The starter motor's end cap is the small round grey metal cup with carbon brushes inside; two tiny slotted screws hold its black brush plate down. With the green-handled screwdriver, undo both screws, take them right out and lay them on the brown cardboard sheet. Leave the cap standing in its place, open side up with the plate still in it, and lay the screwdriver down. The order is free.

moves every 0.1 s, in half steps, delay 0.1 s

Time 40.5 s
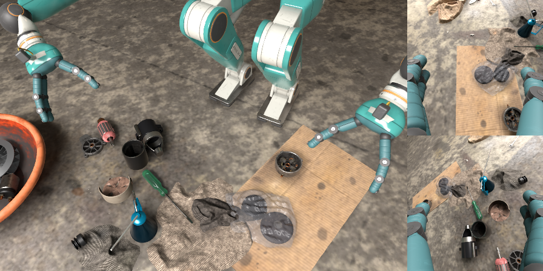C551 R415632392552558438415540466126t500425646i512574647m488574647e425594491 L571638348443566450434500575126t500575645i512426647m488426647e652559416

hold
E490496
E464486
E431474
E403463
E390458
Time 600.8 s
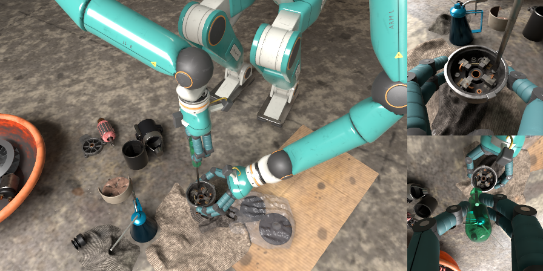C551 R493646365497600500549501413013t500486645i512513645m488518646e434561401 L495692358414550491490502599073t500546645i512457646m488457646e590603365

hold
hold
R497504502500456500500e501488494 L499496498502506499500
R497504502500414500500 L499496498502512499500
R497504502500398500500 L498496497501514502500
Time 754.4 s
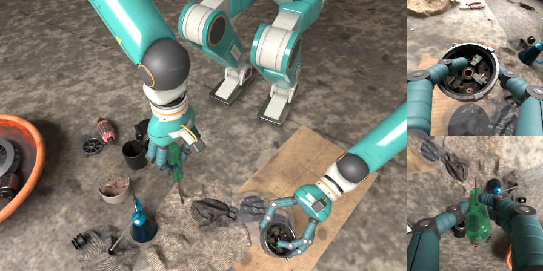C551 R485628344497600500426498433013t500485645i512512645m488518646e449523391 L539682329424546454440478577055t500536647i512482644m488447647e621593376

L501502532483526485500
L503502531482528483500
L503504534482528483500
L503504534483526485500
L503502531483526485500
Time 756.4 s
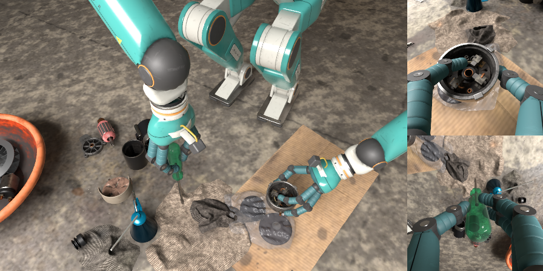C551 R485628344497600500426498433013t500485645i512512645m488518646e449523391 L552685361417555494501512599055t500536647i512482644m488447647e626584369

L542514570500532500500e491496482
L539518573500528500500e484502482
L533524571500524500500e484512494
L526530571500520500500e484522505
L518536569500516500500e481532515
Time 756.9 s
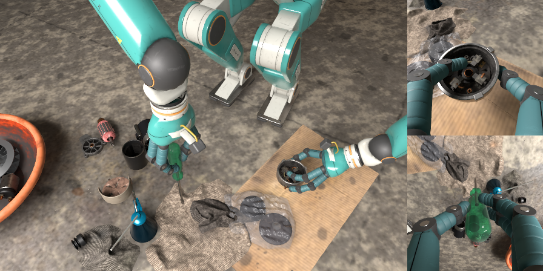C551 R485628344497600500426498433013t500485645i512512645m488518646e449524391 L560692382418555513523512596055t500536647i512482644m488447647e623586367

L513538565500512500500e481534522
L509534556500510500500e481532519
L507528545501506497500e485524514
L505518527499504498500e488516507
L503510517
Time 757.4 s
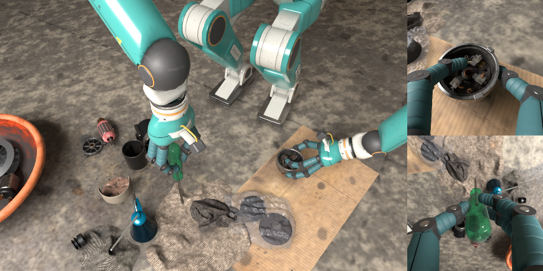C551 R485628344497600500426498433013t500485645i512512645m488518646e449523391 L563699393419555519530512595055t500536647i512482644m488447647e618593372

L502504506500502500500
hold
hold
hold
L498506501
L499514503
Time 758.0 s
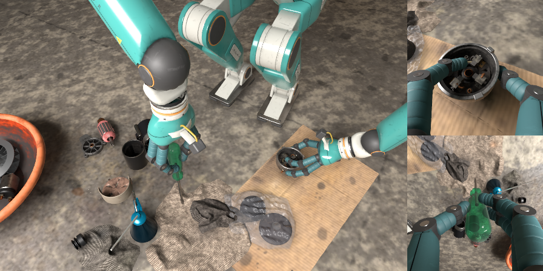C551 R485628344497600500426498433013t500485645i512512645m488518646e449523391 L563700394419555519530512595055t500536647i512482644m488447647e618594372

L500520504
L500522504
L499516503
L500510500
L500508500
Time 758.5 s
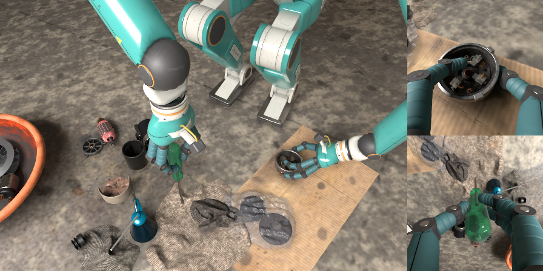C551 R485628344497600500426498433013t500485645i512512645m488518646e449523391 L563705395419555519530512595055t500536647i512482644m488447647e614598375

L500508500
hold
hold
L500504500502500499500t500502499m500499501
Lt500522498m500490500
Lt500527497m500488499
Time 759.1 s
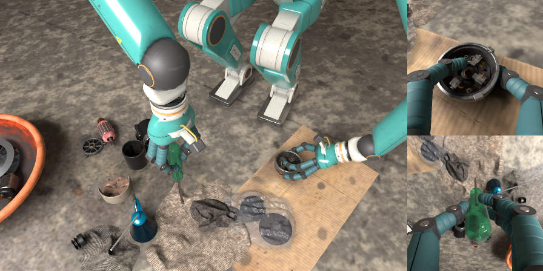C551 R485628344497600500426498433013t500485645i512512645m488518646e449523391 L562706395419555520530511595062t500542646i512482644m488444648e613599376

L503502501500500500500i500501501m500488498
Lt500501500i500501502m500494500
Lt500485501m500499500
Lt500486502m500502501
Lt500493501
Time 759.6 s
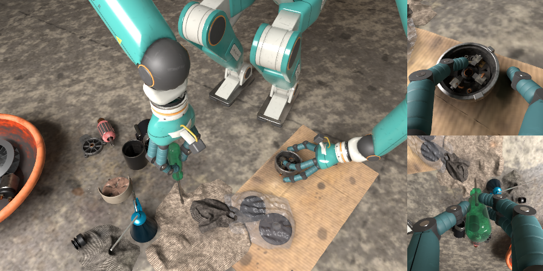C551 R485628344497600500426498433013t500485645i512512645m488518646e449523391 L563706395418555519530512595073t500549646i512483646m488434647e613599376

Li500499500
Li500498499
Li500497498
Li500497497
hold
Li500499500
L501494497500506500500i500500502
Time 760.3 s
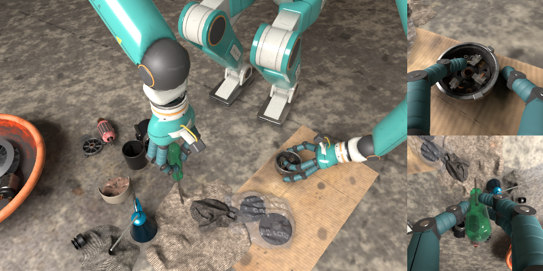C551 R485628344497600500426498433013t500485645i512512645m488518646e449523391 L563706395419555520531511594073t500547646i512480643m488435647e613599376

L500488496500510500500t500501500i500504503
L498482494500514500500t500499500i500503503e494482464
L500480493500516500500t500498500i500501502e492480460
L510482489500512500500t500497499e495480470
L525486487500508500500m500499499e497484476
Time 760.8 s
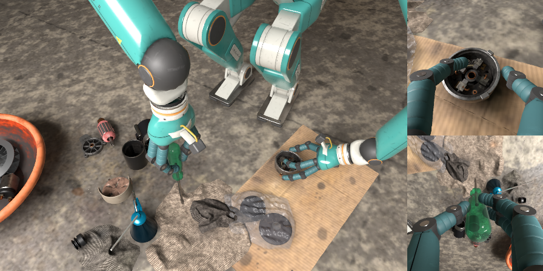C551 R485628344497600500426498433013t500485645i512512645m488518646e449523391 L564701394422555529541511591070t500546646i512482646m488435647e612595368

L540488477500506500500e497488481
L548490467500502500500t500499500e504486488
L545482455500496500500
L532470442500492500500
L510456430500488500500
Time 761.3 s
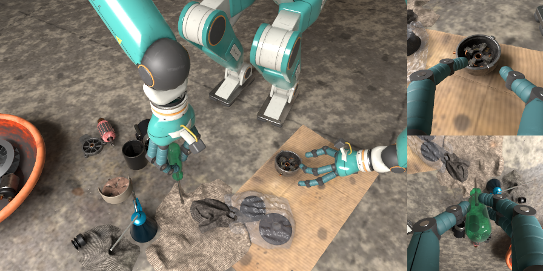C551 R485628344497600500426498433013t500485645i512512645m488518646e449523391 L575695381421555527539511591069t500544646i512482646m488434646e615590363

L490446424501486502500
Rt500528485i500482492 L481438422501486502500
L483432428500488500500
L489432441
L492438458
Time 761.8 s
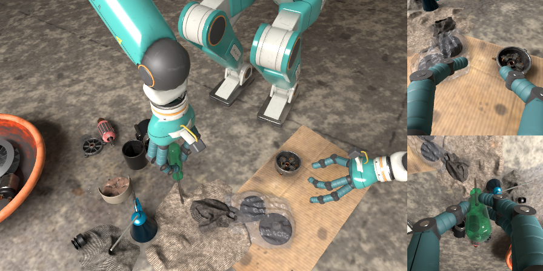C551 R485628344497600500426498433013t500485645i512512645m488518646e449523391 L571678362419555520531511595069t500544646i512482646m488434646e619572353

L496454474
L498470485
L498486494
hold
hold
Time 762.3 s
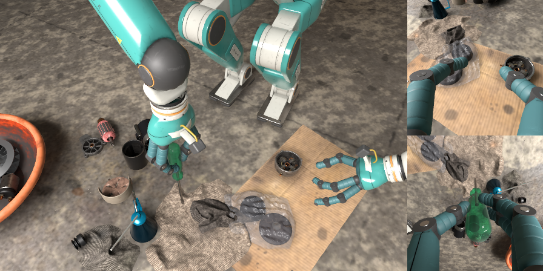C551 R485628344497600500426498433013t500485645i512512645m488518646e449523391 L570672359419555520531511595069t500544646i512482646m488434646e621565350

R503510501 Lt500504500i500479501m500519500
R506524501 Lt500512500i500465501m500511500
R507546500 Lt500520500i500459500m500498500
R511566498e522548493 Lm500491500
R516586499e531568492
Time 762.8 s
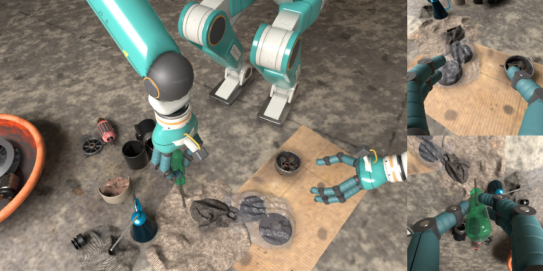C551 R487638344497600500426498433013t500485645i512512645m488518646e452531389 L570672360419555520531511595104t500561646i512442648m488439647e621565350

R516594499e533580496
R514588500e529578501
R510572501e520568506
R504550500e510552508
R502532499e504538507
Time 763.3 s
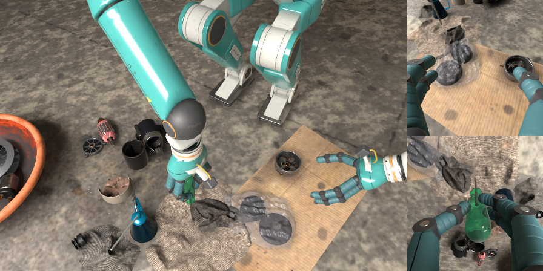C551 R490659344497600500426498433013t500485645i512512645m488518646e458550390 L570672359419555520531511595110t500564646i512437647m488437647e621565350

R500522500
R500518500
hold
hold
hold
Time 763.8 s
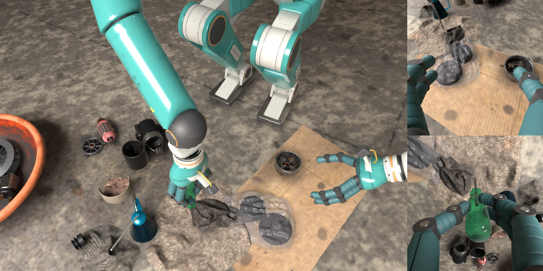C551 R490662344497600500426498433013t500485645i512512645m488518646e459555391 L570672359419555520531511595110t500565646i512437647m488437647e621565350

hold
R500504500t500525487i500484493m500474488
R498508501t500520491i500488495m500479491
R493508507496500498500t500514494i500493497m500483493
R486504516494500494500t500511496i500495498m500485494
R481502522493500493500t500509497i500497499m500487495
